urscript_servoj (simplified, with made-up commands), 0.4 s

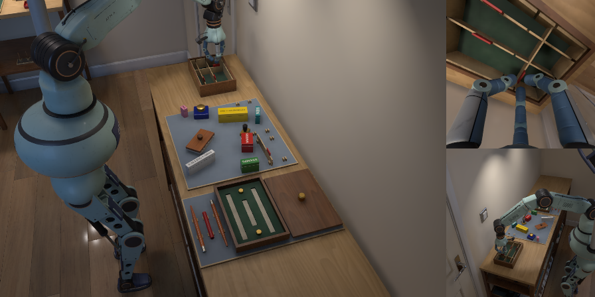R joints -30 60 63 -3 55 -57, 555 328 77, -1 -1 -100, 1 100 -1, 15, tips 0 -16 147, 13 8 146, -13 8 147. Torso joints 319. Base. Camera 182 -1165 952, 19 72 -67, 96 -28 -3
servoj([-0.5283, 1.0425, 1.0912, -0.0533, 0.9571, -1.0031])
rq_move(228)
set_thumb([0.000, -0.016, 0.147])
set_index([0.013, 0.008, 0.146])
set_middle([-0.013, 0.008, 0.147])
set_torso([0.319])
set_base([0.000, 0.000, 0.0000])

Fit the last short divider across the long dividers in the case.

servoj([-0.4127, 0.9296, 1.2978, -0.0461, 0.8582, -0.9097])
rq_move(216)
set_thumb([0.000, -0.019, 0.147])
set_index([0.017, 0.009, 0.146])
set_middle([-0.016, 0.010, 0.147])
